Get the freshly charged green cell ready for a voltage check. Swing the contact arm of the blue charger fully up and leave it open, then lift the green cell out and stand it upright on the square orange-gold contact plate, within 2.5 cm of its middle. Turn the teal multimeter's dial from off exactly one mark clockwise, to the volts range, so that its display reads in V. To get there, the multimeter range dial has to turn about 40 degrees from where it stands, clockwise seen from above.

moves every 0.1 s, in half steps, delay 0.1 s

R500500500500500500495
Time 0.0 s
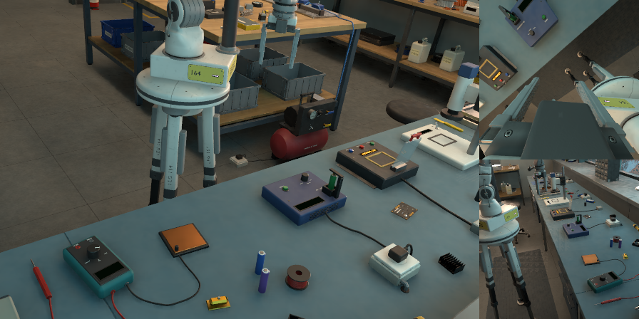C530 R539608579500600500401500514080e480499621

R510508492497494499500
R524522478489486497493
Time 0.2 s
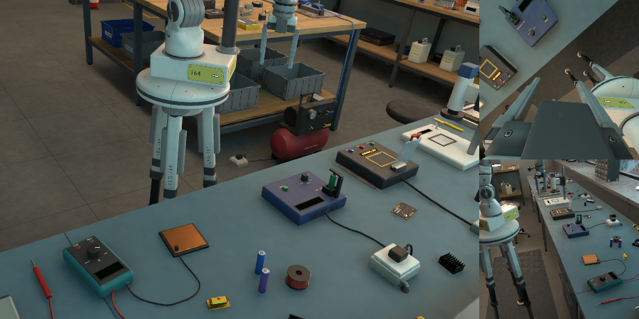C530 R539608579500600500401500514075e480499621

R543542462484478495500
R559554449481474494493
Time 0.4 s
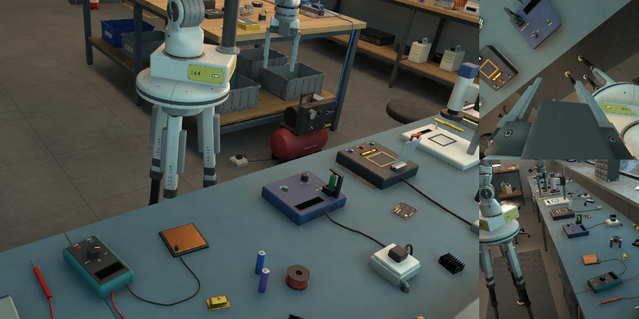C530 R542611576501600496400502508068e482500620

R567562443479470495500
R569564439477470495493
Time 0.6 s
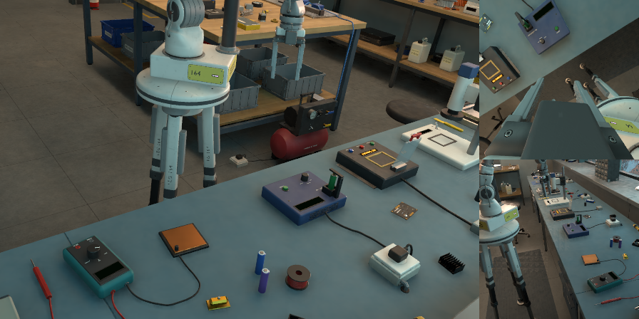C530 R548616571504599489400503498061e486502616

R567564440476468493500
R567566440476468493493
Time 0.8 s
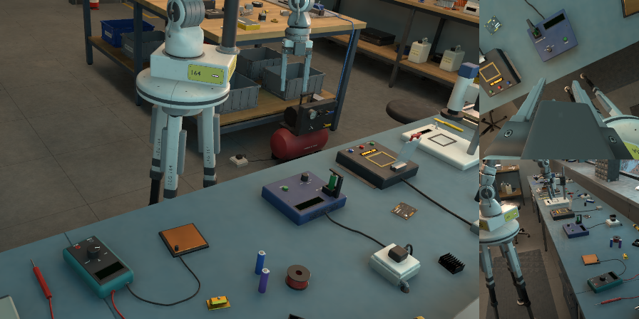C530 R555623565507598482401504488054e493505611

R567568440476466493500
R566568441476468493493
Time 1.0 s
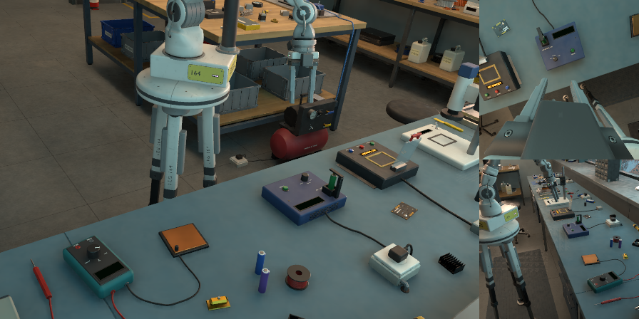C530 R563632557512596474404505473047e503511605

R564568442475468491500
R562570443476468493495
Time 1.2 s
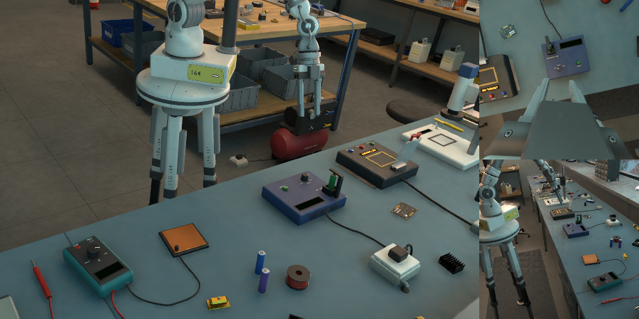C530 R568637553516594469407505465040e506514604

R556568449478470494500
R547564453478472494497
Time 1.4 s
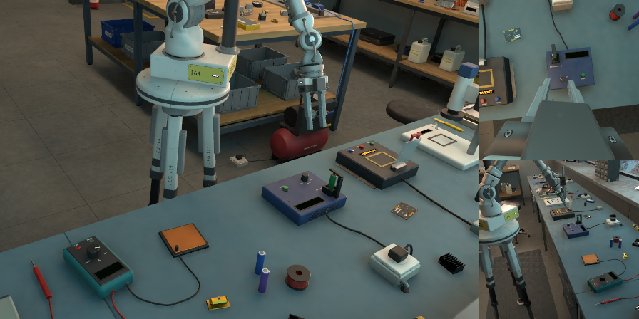C530 R576646546523590463412503452035e518522602

R536552462481476494500
R526536472485482494500
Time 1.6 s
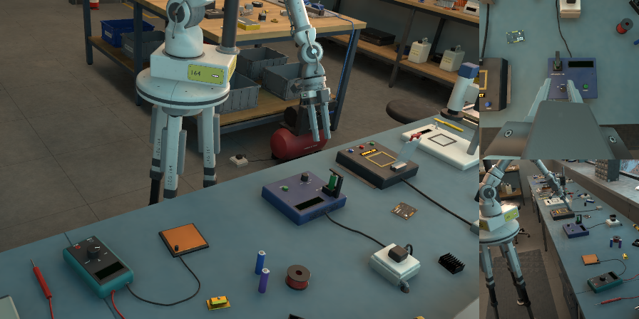C530 R579650543527588460416501446032e522525603

R513520482491488496500
R505508493
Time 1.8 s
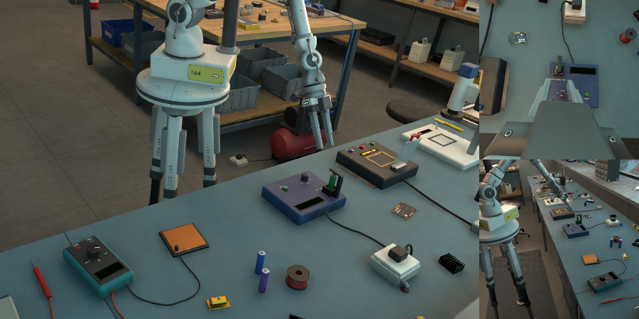C530 R581654541531586458419501441032e527530606

R502502499
hold
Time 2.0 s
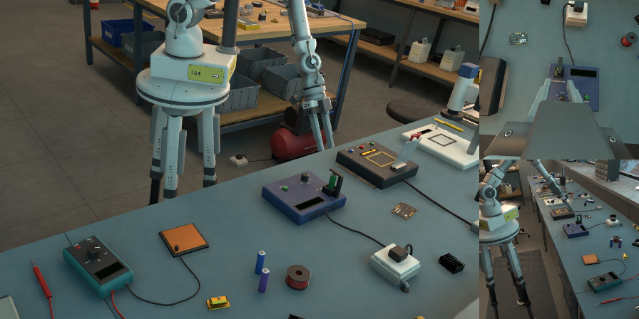C530 R581654540532585458420500440032e529531607

hold
R508512489496500497500
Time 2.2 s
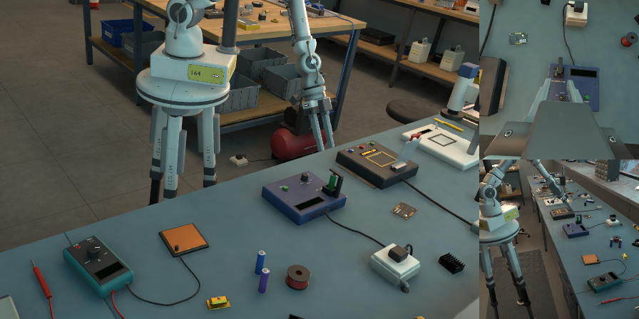C530 R581654540532585458420500440032e530531607

R513526479494500497497
R521542472493500495500
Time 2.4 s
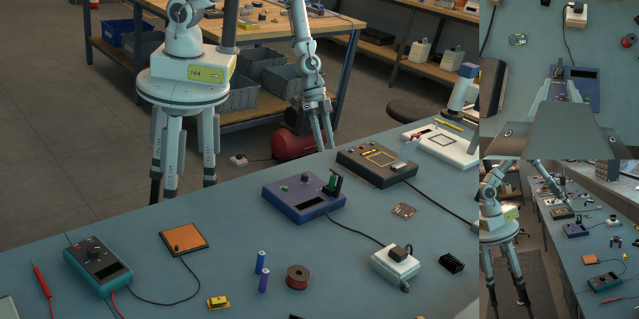C530 R583657538533584456420500440029e533535608

R523548467493502495500
R521548472493502495500
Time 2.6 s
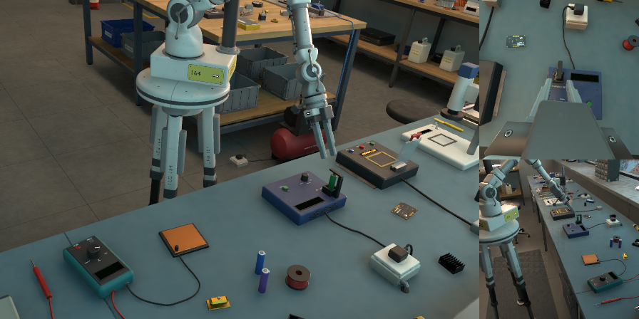C530 R585661535534582454420500440029e538541609

R516542480493500495500
R511530487494500494500
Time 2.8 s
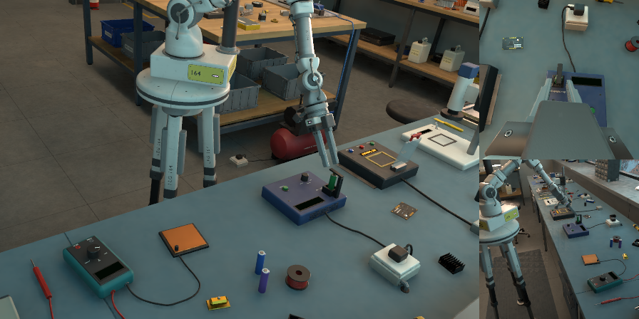C530 R586665533535581453420500440029e540544610

R506520490495500496497
R502510495
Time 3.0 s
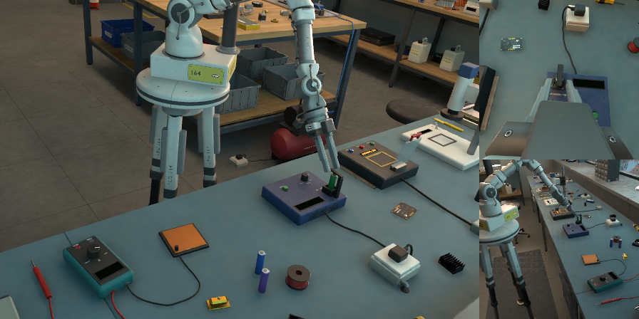C530 R587668532537579451420500440029e543549612

hold
hold
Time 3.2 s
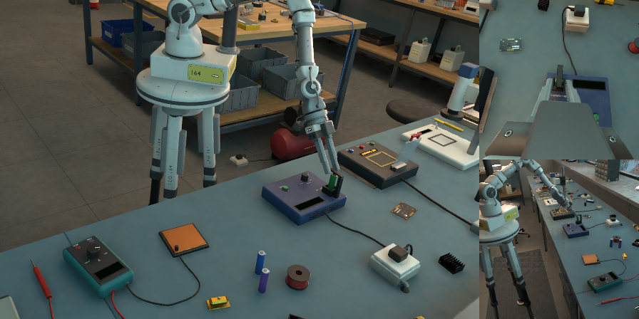C530 R588668532537579451420500440026e544552613

R500500500500500500474
hold
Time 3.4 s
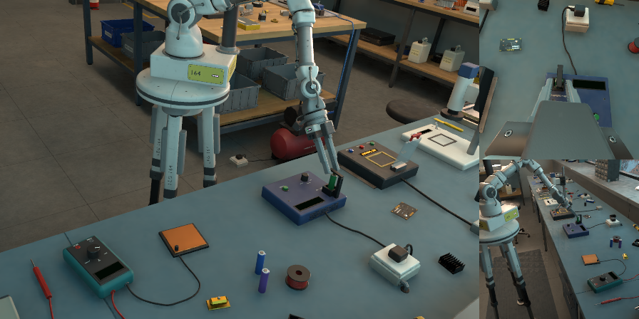C530 R587668532537579450420500440020e544552613

hold
hold
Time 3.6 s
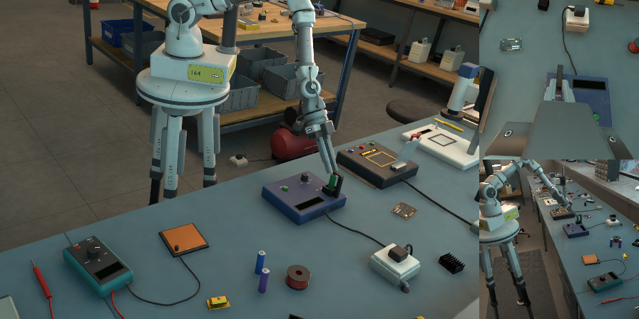C530 R587668532537579450420500440012e544552613

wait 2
R498502501507500505500
R498500501515500510500
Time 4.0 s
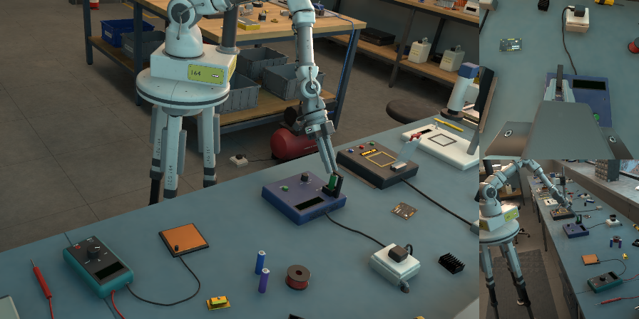C530 R587668532537579451420500440012e544552613

R498496501520500516500
R500492500521500518500
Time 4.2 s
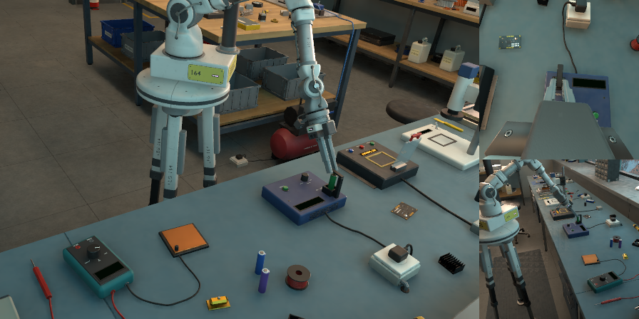C530 R587668532532584457420500440012e537546601

R502486499523500517500
R501484497525500516500
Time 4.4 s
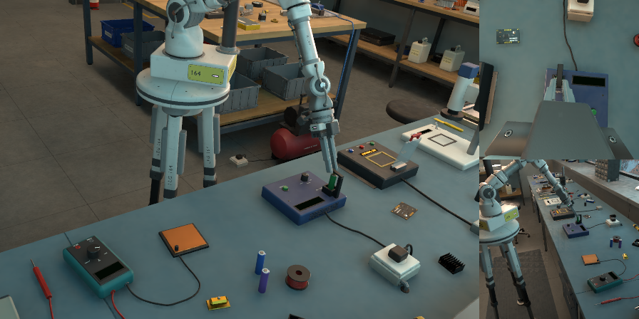C530 R587668532528588462420499440011e532545594

R503484496522500515500
R504486498521500513500
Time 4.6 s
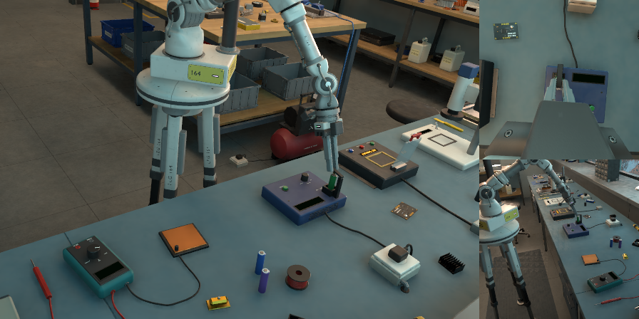C530 R587666531521594471420500440011e520546578

R504486500519500514500
R504486500517500511508
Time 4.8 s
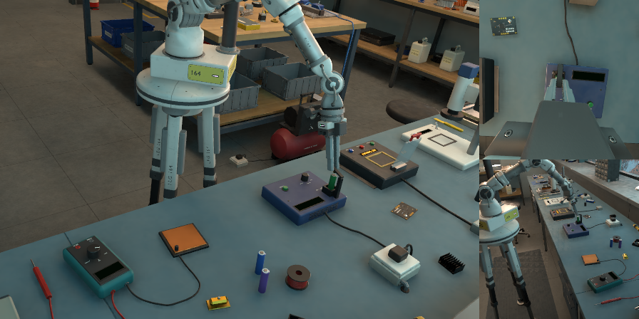C530 R587665531515597479420499441011e518550573

R505486497510498506500
R504486495
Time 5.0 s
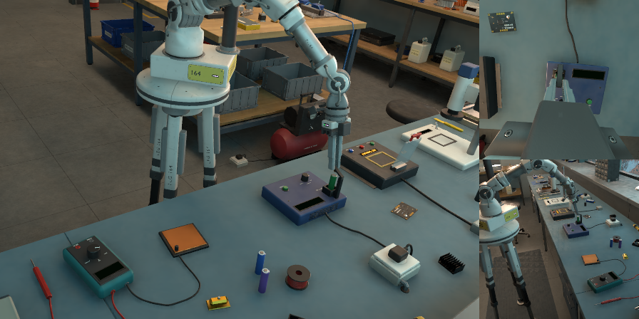C530 R588664531513598483420500440012e517552571

R508486493
R510484490500500500500
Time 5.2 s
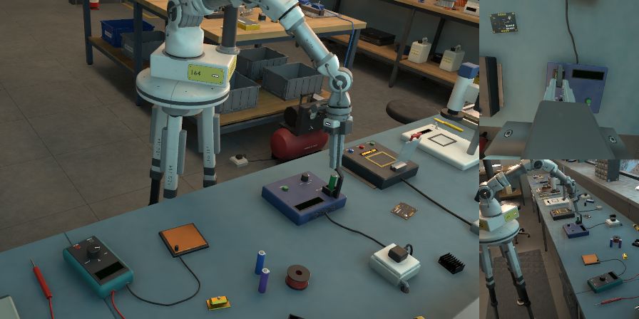C530 R588663530513598483420500440012e517552571

R513484486
R515486482
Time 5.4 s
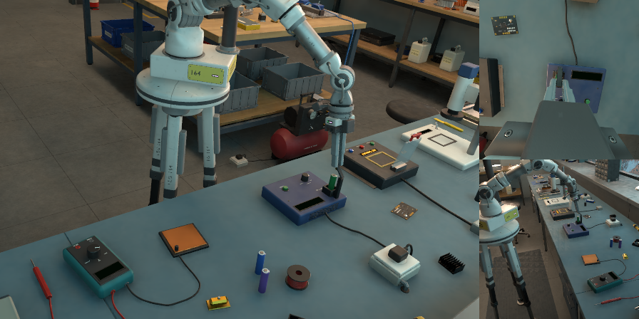C530 R589661529512598483420500440012e517552571

R518488479
R520492478
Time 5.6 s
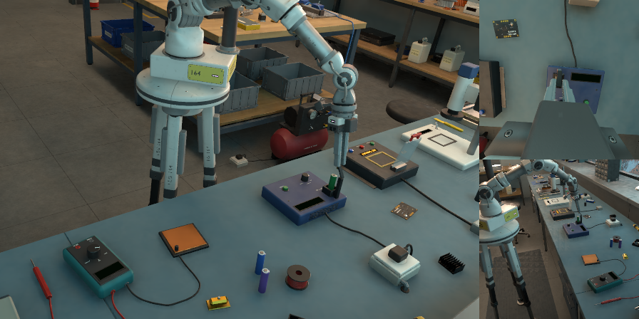C530 R590659527512598483420500440012e517553571

R518498479
R517502481
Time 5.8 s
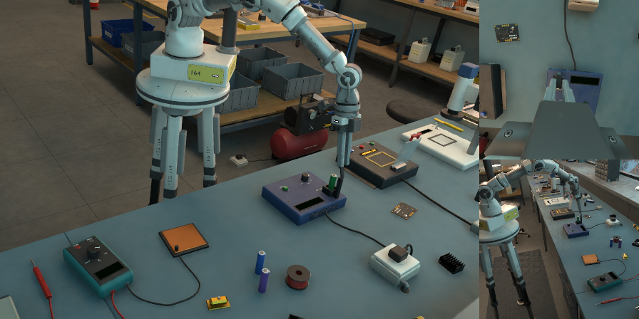C530 R592658525512598483420500440012e518555571

R515506482
R513508486500500500516
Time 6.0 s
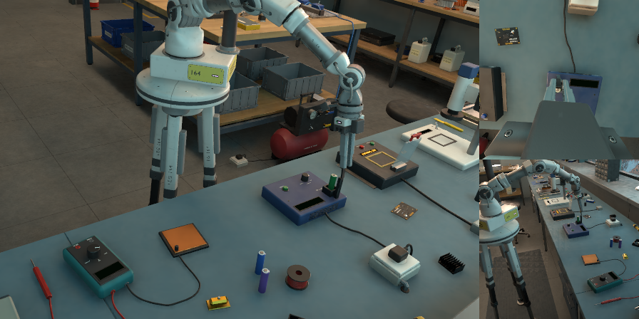C530 R594658523512598483420500440012e519557570

hold
R502504499
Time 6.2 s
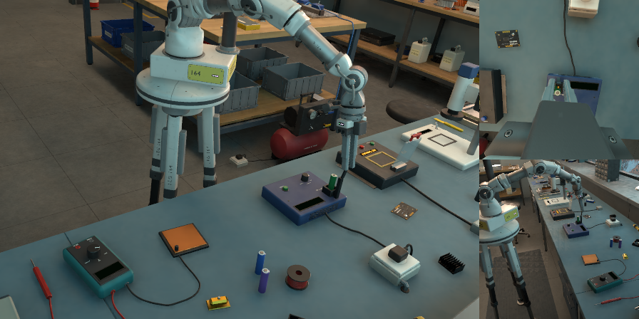C530 R595659522512598483420500440028e520560570

hold
hold
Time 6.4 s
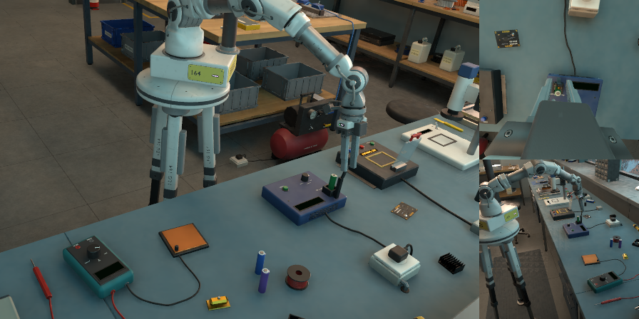C530 R595659522512598483420500440028e520560570

hold
R491512512500500500506
R480526525
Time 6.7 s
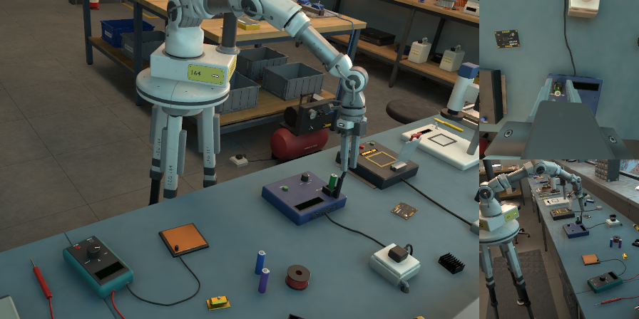C530 R594659522512598483420500440028e520559570

R471544534
R473554533
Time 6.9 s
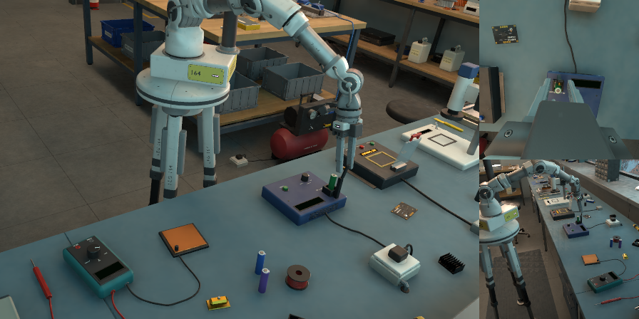C530 R592663526512598483420500440034e519557570

R479558528
R487554518
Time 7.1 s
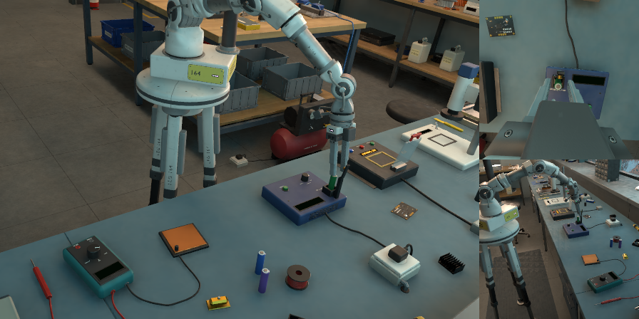C530 R590668528512598483420500440034e519557570

R495542507
R497530504
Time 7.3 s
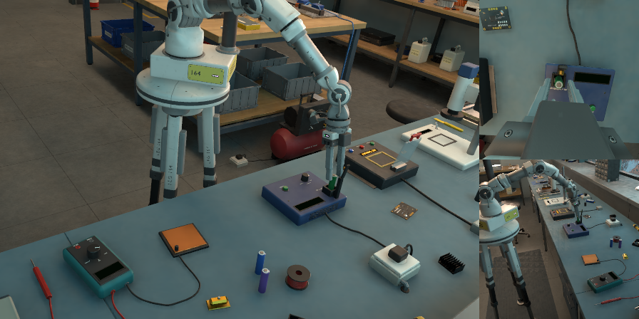C530 R589674530512598483420500440034e520560570

R501514502
hold
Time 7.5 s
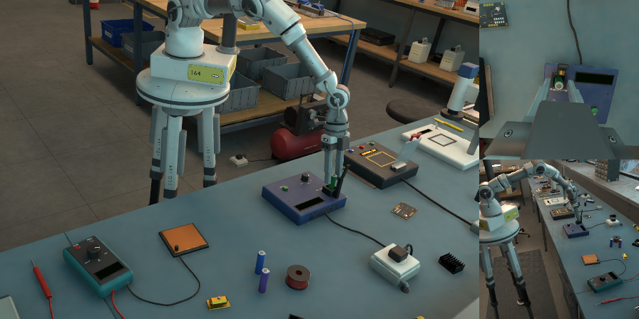C530 R588676530512598483420500440034e520560570

hold
R500500500500500500466
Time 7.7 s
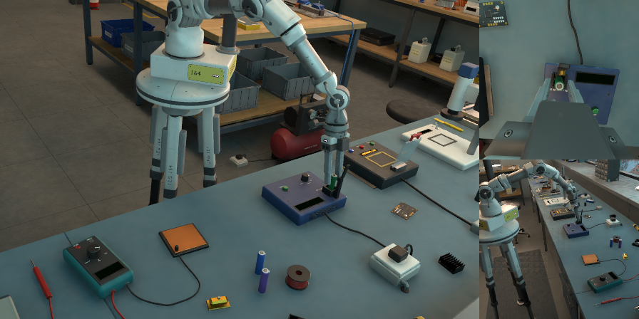C530 R589676530512598483420500440034e521561570

hold
hold
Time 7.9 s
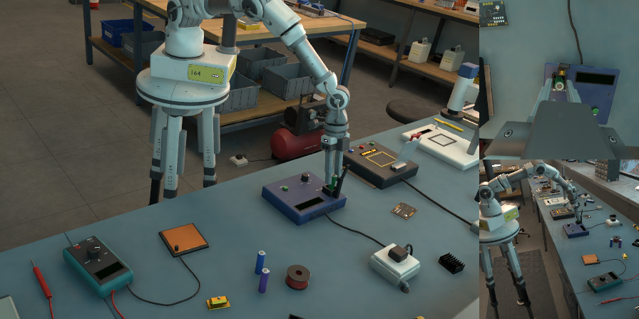C530 R589676530512598483420500440020e521561570

hold
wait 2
R500480500
